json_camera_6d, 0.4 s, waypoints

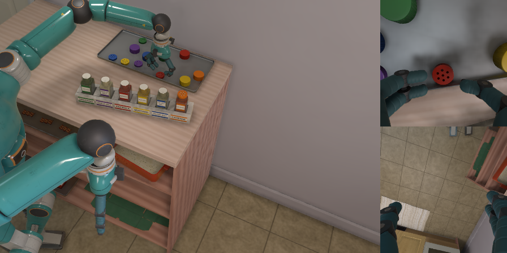R -197 174 882, -8 65 76, 5 -76 65, 126, tips 0 -75 146, 12 74 147, -12 74 147. L -124 -231 1552, -7 65 76, 79 50 -35, 44, tips 0 31 129, 12 -30 131, -12 -30 131. Base. Camera 1947, 8 -65 -76
{"right": {"position": [-0.197, 0.174, 0.882], "rotation": [-0.995, -0.093, -0.026, 0.053, -0.757, 0.651], "gripper": 0.126, "thumb": [0.000, -0.075, 0.146], "index": [0.012, 0.074, 0.147], "middle": [-0.012, 0.074, 0.147]}, "left": {"position": [-0.124, -0.231, 1.552], "rotation": [0.603, -0.576, 0.552, 0.794, 0.498, -0.348], "gripper": 0.044, "thumb": [0.000, 0.031, 0.129], "index": [0.012, -0.030, 0.131], "middle": [-0.012, -0.030, 0.131]}, "base": [0.000, 0.000, 0.000]}

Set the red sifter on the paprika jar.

{"right": {"position": [-0.197, 0.174, 0.882], "rotation": [-0.995, -0.093, -0.027, 0.053, -0.757, 0.651], "gripper": 0.126, "thumb": [0.000, -0.075, 0.146], "index": [0.012, 0.074, 0.147], "middle": [-0.012, 0.074, 0.147]}, "left": {"position": [-0.126, -0.213, 1.572], "rotation": [0.603, -0.575, 0.552, 0.794, 0.499, -0.348], "gripper": 0.043, "thumb": [0.000, 0.031, 0.129], "index": [0.012, -0.029, 0.131], "middle": [-0.012, -0.030, 0.131]}, "base": [0.000, 0.000, -0.001]}
